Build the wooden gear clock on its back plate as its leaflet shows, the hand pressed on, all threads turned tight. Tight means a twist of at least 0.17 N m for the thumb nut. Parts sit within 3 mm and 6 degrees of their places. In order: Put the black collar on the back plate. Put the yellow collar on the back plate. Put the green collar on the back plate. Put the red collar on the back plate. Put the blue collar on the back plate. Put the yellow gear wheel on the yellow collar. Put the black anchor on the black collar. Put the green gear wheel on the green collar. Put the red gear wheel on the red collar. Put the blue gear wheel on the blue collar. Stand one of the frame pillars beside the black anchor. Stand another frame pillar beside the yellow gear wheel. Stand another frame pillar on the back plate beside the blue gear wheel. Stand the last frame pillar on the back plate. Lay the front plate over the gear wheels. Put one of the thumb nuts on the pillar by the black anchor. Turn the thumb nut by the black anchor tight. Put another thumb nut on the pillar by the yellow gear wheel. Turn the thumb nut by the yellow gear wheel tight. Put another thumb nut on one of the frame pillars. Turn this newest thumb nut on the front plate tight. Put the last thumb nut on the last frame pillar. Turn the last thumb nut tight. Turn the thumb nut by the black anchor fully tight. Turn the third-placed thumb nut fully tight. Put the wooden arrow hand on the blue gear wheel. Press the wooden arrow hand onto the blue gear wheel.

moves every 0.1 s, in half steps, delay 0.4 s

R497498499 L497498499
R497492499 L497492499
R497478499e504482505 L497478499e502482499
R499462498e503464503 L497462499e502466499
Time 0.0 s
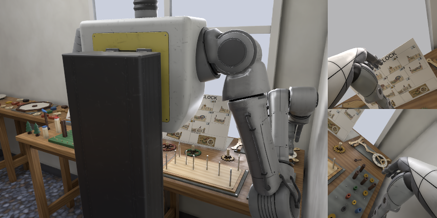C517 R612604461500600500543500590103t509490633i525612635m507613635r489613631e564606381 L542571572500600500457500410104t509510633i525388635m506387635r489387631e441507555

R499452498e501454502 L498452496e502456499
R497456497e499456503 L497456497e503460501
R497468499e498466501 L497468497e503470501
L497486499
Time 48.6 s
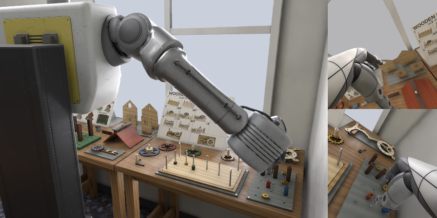C517 R600632467499600500564500577015t515528634i516572636m506547581r489543571e546559371 L427561593500600500467500406104t509510633i525388635m506387635r489387631e331493550

hold
hold
R496522500499498498500t500501500i500498500
R496546500t500505499i500494499m500500498r500500499
R496554500t500501500i500499500m500500499r499500500
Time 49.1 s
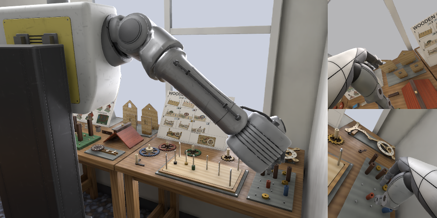C517 R600632467499600500564500577015t515528634i516572636m506547581r489543571e546559371 L427561593500600500467500406104t509510633i525388635m507387635r489387631e331493550

R496546500t500501500r499500500
R496536500m500500501r500500501
R497528499
R497514499
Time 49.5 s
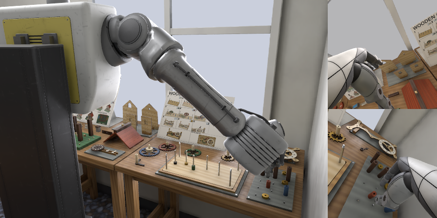C517 R599638467500600500563500578011t515531634i517569635m507547580r489543571e544563373 L427561593500600500467500406104t509510633i525388635m506387635r489387631e331493550

hold
hold
Rt500502500i500498500
Rt501505500i500495500
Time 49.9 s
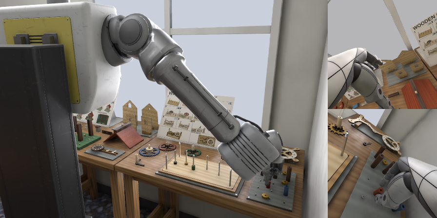C517 R599645467500600500563500578012t515530634i517571636m507547580r489543572e542567375 L427561593500600500467500406104t509510633i525388635m506387635r489387631e331493550

Ri500494500
Rt500504500i500494500
Rt501504500i501494500
Ri501494500
Rt501504500i501494500
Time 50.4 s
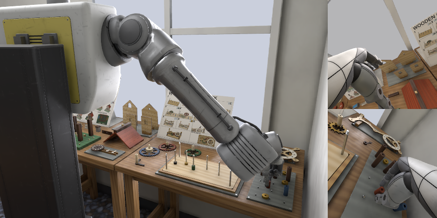C517 R599645467500600500563500578008t516533634i517568636m507547580r489543572e542567375 L427561593500600500467500406104t509510633i525388635m506387635r489387631e331493550

Rt501504500i501494499
Ri500495499
Rt500504500
Rt501504500
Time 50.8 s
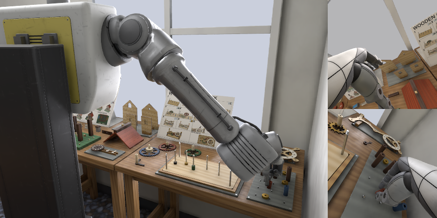C517 R599645467500600500563500578000t516537634i518561636m507547580r489543572e542567375 L427561593500600500467500406104t509510633i525388635m506387635r489387631e331493550

Ri500499500
Rt501504500
Rt501504499i501495499r500500499
Rt501508497i502490497m500500497r500500497
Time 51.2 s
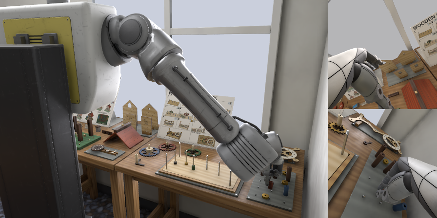C517 R599646467500600500563500578000t517541634i518556635m507547580r489543572e542567375 L427561593500600500467500406104t509510633i525388635m506387635r489387631e331493550

R499486498t501512495i502486495
R499474498t501512496m500500496r500500497
R497458499t501512496m500500497r500500497
R497444499t501512496m500500497r500500497
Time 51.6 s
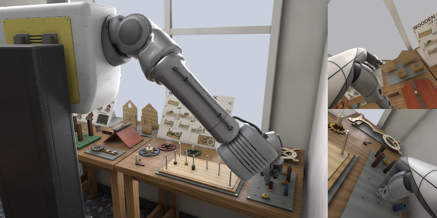C517 R599645467500600500563500578000t517543635i518556636m507547580r489543571e542567375 L427561593500600500467500406104t509510633i525388635m506387635r489387631e331493550

R498422501t501512496m500500497r500500497e526454480
R493410503t501512496m500500497r500501497
R465416519500496500500t501512496m500500497r500501497
R431438537500494500500t501512496m500500497r500501497
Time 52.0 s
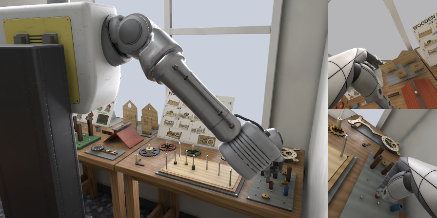C517 R599638467500600500563500578000t517543634i518554635m507547575r489543567e543563373 L427561593500600500467500406104t509510633i525388635m506387635r489387631e331493550

R404466555500490500500t501512496m500500497r500501497
R388486564500490500500t501509497i502492497m500500497r500501497
R382496566500490500500t501504499i501497499m500501498r500502499
R382498566500490500500m500501501r500500501
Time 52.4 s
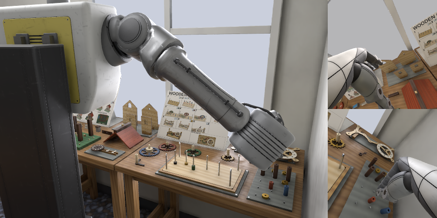C517 R595624470501600500562500578000t517543634i518554635m507547572r489544563e547556369 L427561592500600500467500406104t509510633i525388635m506387635r489387631e331493550

R384498566499488503500t500503499i500497499m500501503r500499503
R384498566501488502500m500500504r500499503e485550558
R393500560501490502500r500499503e483546557
R407502552500492500500r500500502e481544553
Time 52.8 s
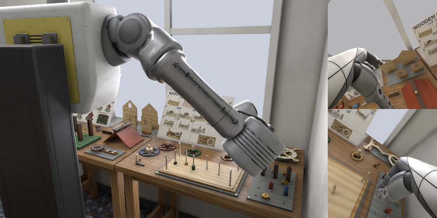C517 R573621483501600500557499582000t517543634i519555636m507547569r489546561e542566375 L427561593500600500467500406104t509510633i525388635m506387635r489387631e331493550

R433510537500494500500m500500501
R459520521501496502500
R482516508501498502500t501503498i501497499
hold
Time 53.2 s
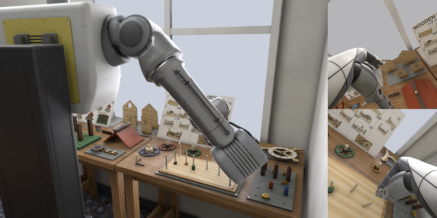C517 R550621496501600500551500586000t517543634i518555636m507547573r489545564e538576386 L427561593500600500467500406104t509510633i525388635m506387635r489387631e331493550

hold
hold
hold
hold
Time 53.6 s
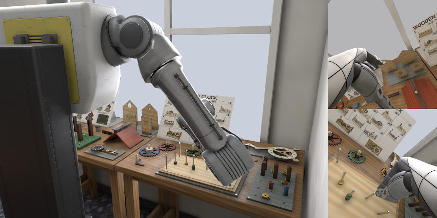C517 R543624500501600500549500587000t517543634i518555636m507548573r489545565e535580389 L427561593500600500467500406104t509510633i525388635m506387635r489387631e331493550

hold
R501500497
hold
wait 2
R521494487t500502499i500499499m500500501r500500501
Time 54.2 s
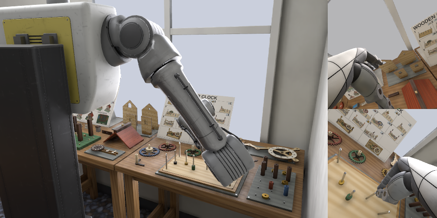C517 R543624500500600500549500587000t517542633i519555636m507548573r489545565e536579389 L427561593500600500467500406104t509510633i525388635m506387635r489387631e331493550

R543490473500502500500t499496500i499506501m500500503r500499503
R570490456500506500500t498489501i498514501m500500506r500499505
R589496443500508500500t498487500i498516500m500500506r500499505
R603498435500508500500t498490500
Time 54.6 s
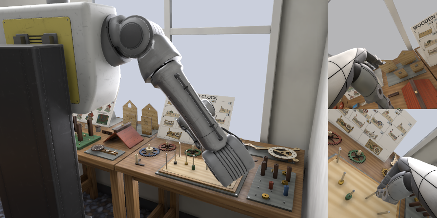C517 R544624499501600500549500587000t517542633i519555635m507548573r489545565e536579388 L427561593500600500467500406104t509510633i525388635m506387635r489387631e331493550

R608498431500508500500t499496500
R612498430500508500500
R612498432500508500500e530438462
R610498432500508500500e528440469
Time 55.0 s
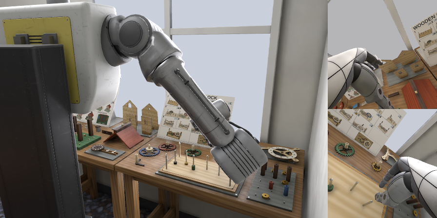C517 R561623489500600500552500585012t515530634i517570636m507547580r489544571e541570379 L427561593500600500467500406104t509510633i525388635m506387635r489387631e331493550

R607500434501508497500t500501500e525446477
R596510438501508497500e516466487
R577522451499508498500e509486496
R543534469500508500500e497512508
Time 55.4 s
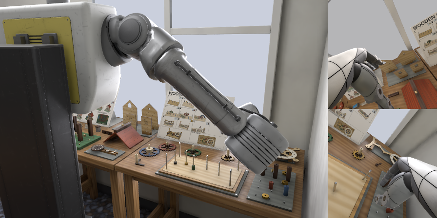C517 R585623475499600500557501582014t515529634i517572635m507548580r489544571e547557370 L427561593500600500467500406104t509510633i525388635m506387635r489387631e331493550

R516540487499508498500e488530514
R500528496
hold
hold
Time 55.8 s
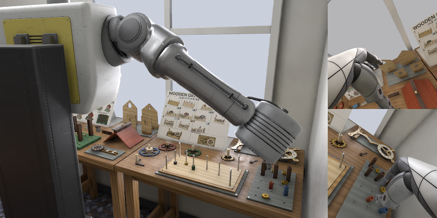C517 R601629465499600500562501579013t515530634i517572635m507548580r489544571e549553369 L427561593500600500467500406104t509510633i525388635m506387635r489387631e331493550

hold
hold
R498498501
R498512501
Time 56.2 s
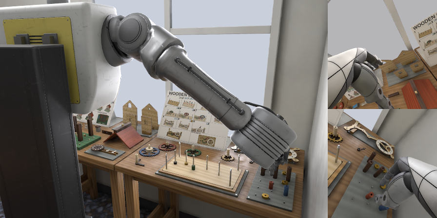C517 R602631465500600500563500578013t515530634i517572635m507548580r489544571e548556370 L427561593500600500467500406104t509510633i525388635m506387635r489387631e331493550

R498536501
R496552502
R496550500500502500500
R498540501
R497534499
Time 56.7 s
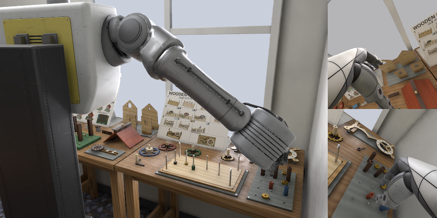C517 R602636465500600500563500578013t515530634i517572635m507548580r489544571e547558371 L427561593500600500467500406104t509510633i525388635m506387635r489387631e331493550

R497524499
hold
hold
hold
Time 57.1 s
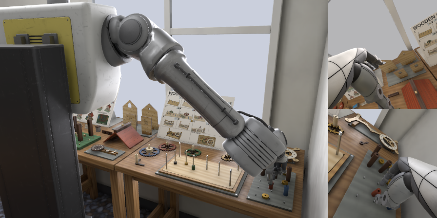C517 R602644466500600500564501577013t515530634i517572635m507548580r489544571e544564374 L427561593500600500467500406104t509510633i525388635m506387635r489387631e331493550

hold
hold
R497496499
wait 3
Rt500503500i499498500
Rt501504500i500497500
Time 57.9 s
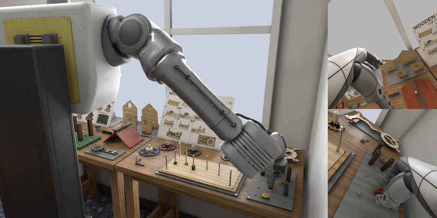C517 R601646466500600500564500577013t515530634i517572635m507548580r489544571e544565375 L427561593500600500467500406104t509510633i525388635m506387635r489387631e331493550

Ri500497500
Rt500504500i500496500
hold
Rt500503500i500496500
Rt501503500i501496500
Rt501504500i501496500
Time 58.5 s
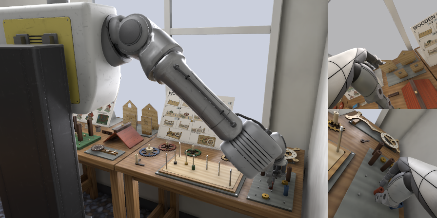C517 R601646466500600500564500577007t516534634i517569636m507547580r489544571e544565375 L427561593500600500467500406104t509510633i525388635m506387635r489387631e331493550

Rt500502499i500498499
Rt501506498i501494498m500500498r500500498
Rt502510496i501489496m500500496r500500497
Rt501511497r500500497
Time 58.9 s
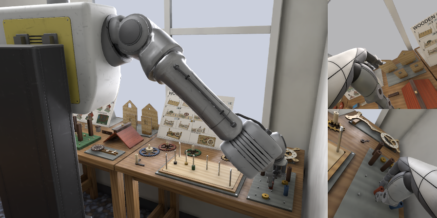C517 R601646466500600500564500577004t516537635i517566636m507547580r489544571e544565375 L427561593500600500467500406104t509510633i525388635m506387635r489387631e331493550

R497494499t501510497m500500497r500500497
R497486499t501510497i502490497m500500497r500500497
R497474499t501510497m500500497r500500497
R497464499t501510497m500500497r500500497
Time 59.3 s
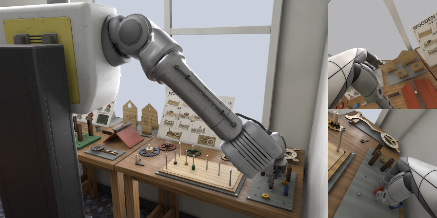C517 R601646466500600500564500577002t516538634i517564635m507548577r489544568e544565375 L427561593500600500467500406104t509510633i525388635m506387635r489387631e331493550

R497462499t501510497m500500497r500501497
R497466499
R497474499t501510497m500500497r500501497
hold
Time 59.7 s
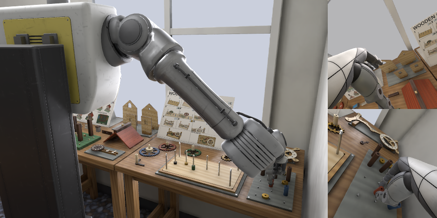C517 R601641466500600500564500577002t516538634i518564635m507548574r489544565e544563373 L427561593500600500467500406104t509510633i525388635m506387635r489387631e331493550

Rt501510497m500500497r500501498
hold
hold
R499474498
